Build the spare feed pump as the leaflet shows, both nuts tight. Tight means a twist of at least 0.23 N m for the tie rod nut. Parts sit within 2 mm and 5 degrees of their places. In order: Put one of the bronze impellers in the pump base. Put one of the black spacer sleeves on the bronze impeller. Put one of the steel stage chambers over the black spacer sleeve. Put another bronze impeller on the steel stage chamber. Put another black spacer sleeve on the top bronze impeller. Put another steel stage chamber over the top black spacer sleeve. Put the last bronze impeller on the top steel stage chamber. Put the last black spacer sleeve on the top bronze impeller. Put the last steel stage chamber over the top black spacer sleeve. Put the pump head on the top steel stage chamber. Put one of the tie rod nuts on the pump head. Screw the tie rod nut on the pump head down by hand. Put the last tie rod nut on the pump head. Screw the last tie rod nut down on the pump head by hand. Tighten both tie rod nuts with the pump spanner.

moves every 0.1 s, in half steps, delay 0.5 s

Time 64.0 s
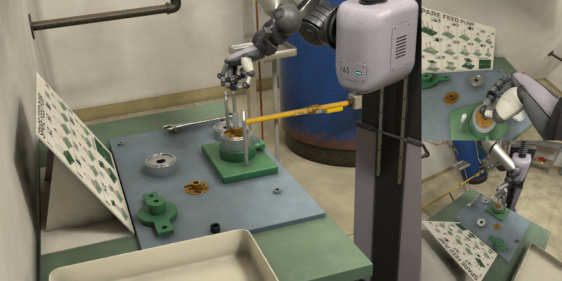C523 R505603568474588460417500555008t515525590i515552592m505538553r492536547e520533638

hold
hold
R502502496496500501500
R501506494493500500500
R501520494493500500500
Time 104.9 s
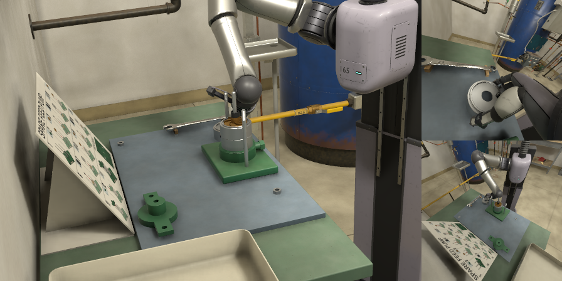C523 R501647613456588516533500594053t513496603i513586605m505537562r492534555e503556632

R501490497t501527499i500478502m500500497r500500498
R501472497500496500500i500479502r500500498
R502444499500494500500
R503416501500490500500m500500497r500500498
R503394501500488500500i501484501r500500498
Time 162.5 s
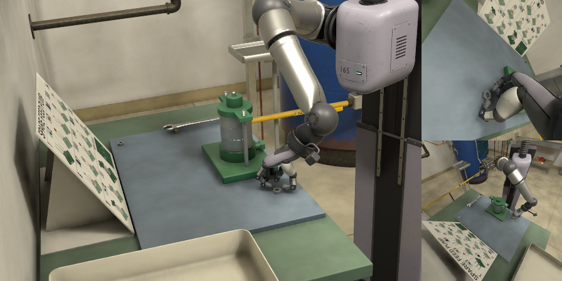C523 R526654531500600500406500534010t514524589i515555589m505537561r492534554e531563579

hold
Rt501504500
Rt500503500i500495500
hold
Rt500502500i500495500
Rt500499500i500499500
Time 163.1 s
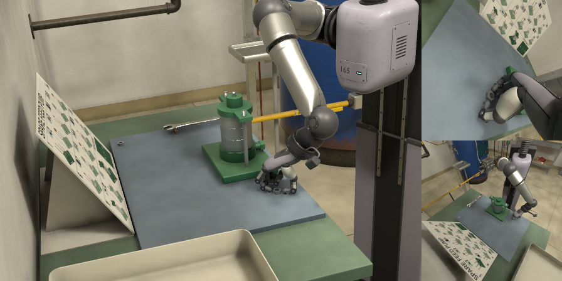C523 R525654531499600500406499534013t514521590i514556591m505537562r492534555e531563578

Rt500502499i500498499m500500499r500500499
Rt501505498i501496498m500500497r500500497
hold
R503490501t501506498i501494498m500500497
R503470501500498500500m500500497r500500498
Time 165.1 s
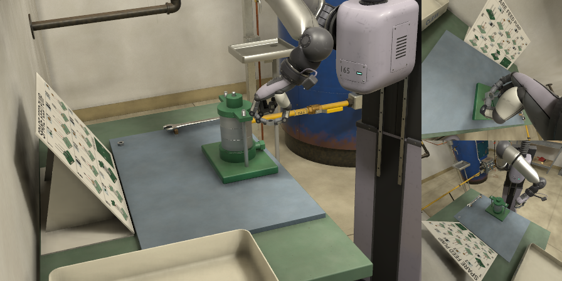C523 R522610538500600499403500526006t515525590i515551591m505538553r492535548e527536603

R452512625500494500500
R455522621500494500500
R459526610500494500500
R466526596
R473522577503496501500
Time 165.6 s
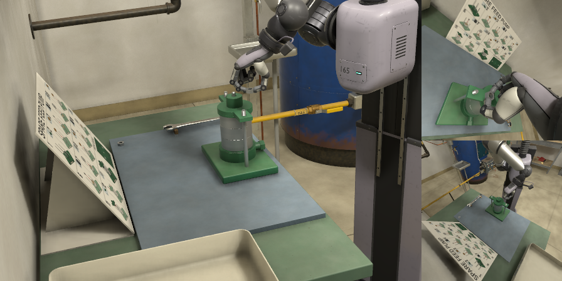C523 R512602563499600500402499522006t515525590i515551591m505538553r492536547e520533630

R481516554
R490510531
R497504514500498500500
hold
R502500499500500500500
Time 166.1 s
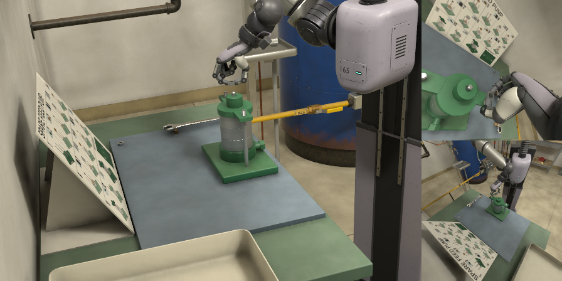C523 R503607586500600499402500518006t515525590i515551591m505538553r492536547e517540655

hold
hold
hold
R502498499
hold
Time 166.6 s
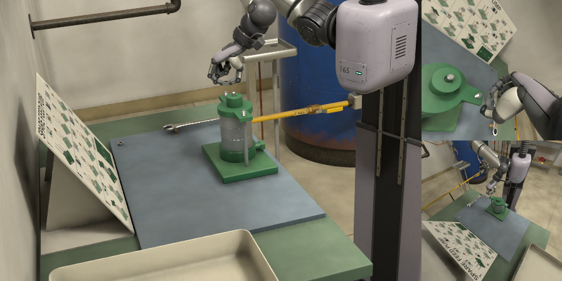C523 R501608591500600500401500516006t515525590i515551591m505538553r492536547e516543660

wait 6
R502500496
hold
hold
hold
hold
R499510491
R496520483
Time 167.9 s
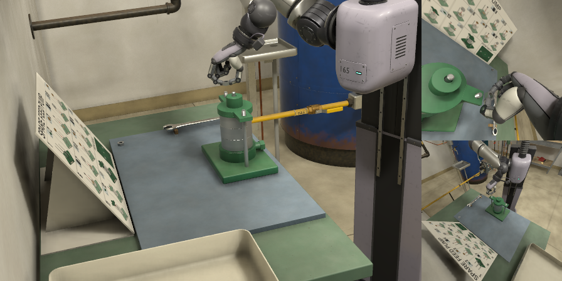C523 R501608591500600500401500517006t515525590i515551591m505538553r492536547e516543659

R496522483
R498518489
R501512494
R502508499
R503506498
R503506498
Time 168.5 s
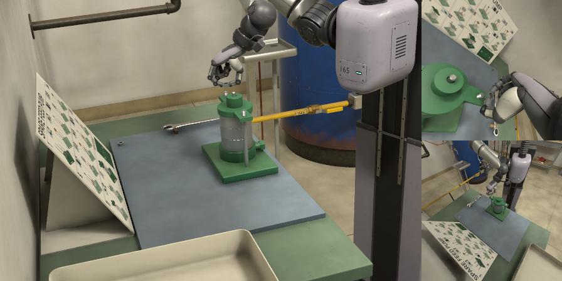C523 R501611589500600500401500517006t515525590i515551591m505538553r492536547e515543657

hold
hold
hold
hold
R502502499500514500500
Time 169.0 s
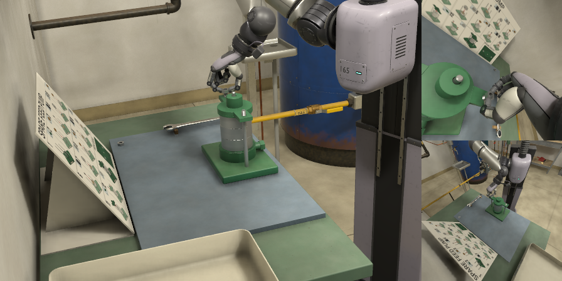C523 R500613589500600500401500517006t515525590i515551591m505538553r492536547e515543655

R502504499500530500500
R503504498500544500500
R503504498500546500500
R503502498500534500500
hold
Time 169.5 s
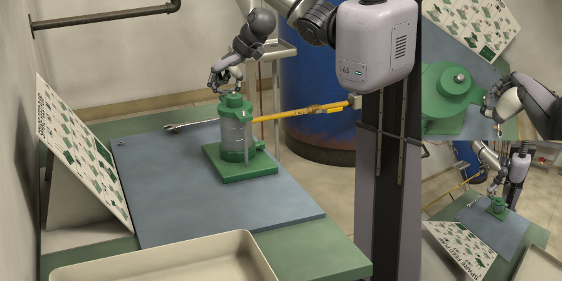C523 R500613589500600500402500518006t515525590i515551591m505538553r492536547e515543655

hold
hold
hold
R503500498t500504499i501495498
R503498498t500501499i500498499
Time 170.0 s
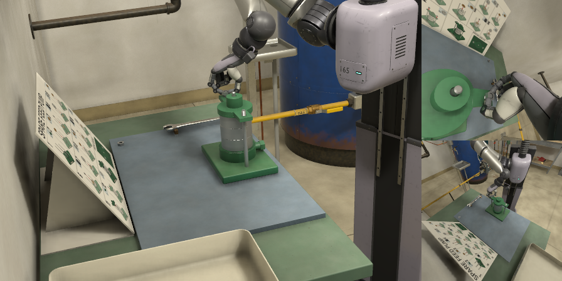C523 R500614589499600500409500542006t515526590i515551591m505538553r492536547e514540648

Rt500499500i500501500
R503496498t500498500i500502500
Rt500496500i500503500
R505494497t500495501i500504500
R507494495500498500500t499489501i498513500m500499504r500499504
R509494496500496500500t499485505i498519505m500499506r500498505
R511496495500494500500t498483509i498519509m500499506r500498506
R511496495500494500500m500500505r500499505
R510494493501494502500m500500504
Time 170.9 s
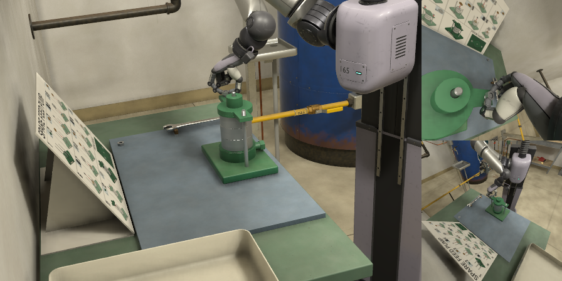C523 R501614589500600500410500543012t514522590i515555591m505538553r492536547e515540648

R510494493501494502500t500497501i500501501
R510494493500494500500r500500501
R511496495500494500500
R511496495500494500500
R511498495500494500500
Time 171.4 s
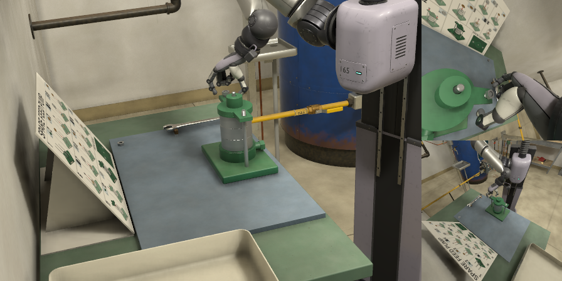C523 R502613588500600500408500540041t512503599i512577600m505536560r492534554e515539647

R512498492500494500500
R510498493500494500500
R508498494
hold
hold
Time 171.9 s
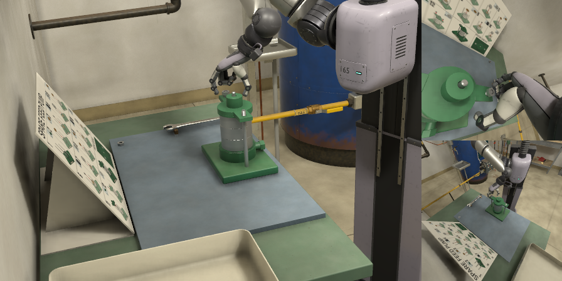C523 R504612587499600500407500536043t513501600i512577601m505537562r492534555e515539647

hold
R508500497
R512500497
R520500501
R525498505
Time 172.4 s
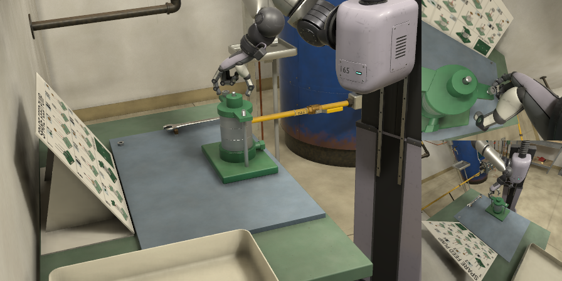C523 R505612586500600500406500533043t513501600i512577601m505537562r492534555e516539647

R529498507
R529498504
R529500497i500494500
R527498486i501492501
R521498478i502491501
R512498472i503491501
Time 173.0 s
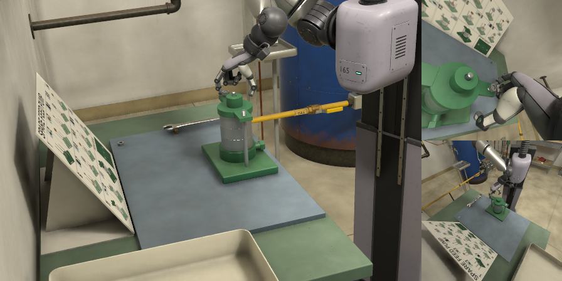C523 R508612587499600500406500533045t513501600i513581600m505537562r492534555e516538646

R500500471i503493501
R487500475
R481502484i500501500
R480500492i499504500
R481500501i499505500
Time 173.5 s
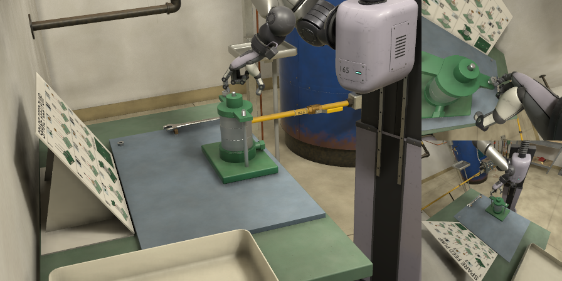C523 R513612586500600500406500534043t512501600i511577600m505537562r492534555e517536643

R482500510i499506499
R487498516i499505499
R494498523
R503498525i498505499
R513500525i497504499
